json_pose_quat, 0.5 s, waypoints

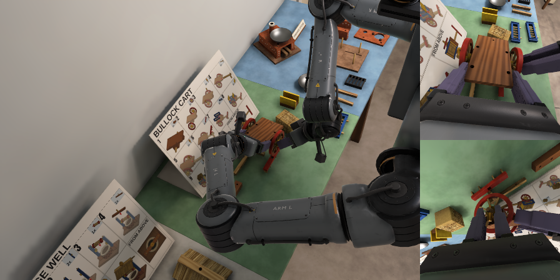R 406 -95 109, 63 3 -78, 31 91 28, 20. L 492 -52 129, -4 -75 -66, -100 6 0, 84. Base. Camera 76 681 1234, 39 -48 -79, -85 -51 -12
{"right": {"position": [0.406, -0.095, 0.109], "rotation": [0.321, 0.198, 0.922, 0.084], "gripper": 0.020}, "left": {"position": [0.492, -0.052, 0.129], "rotation": [0.299, 0.626, -0.663, 0.281], "gripper": 0.084}, "base": [0.000, 0.000, 0.000]}

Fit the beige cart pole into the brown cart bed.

{"right": {"position": [0.398, -0.100, 0.141], "rotation": [0.278, 0.241, 0.924, 0.105], "gripper": 0.031}, "left": {"position": [0.494, -0.034, 0.134], "rotation": [0.315, 0.631, -0.650, 0.282], "gripper": 0.074}}
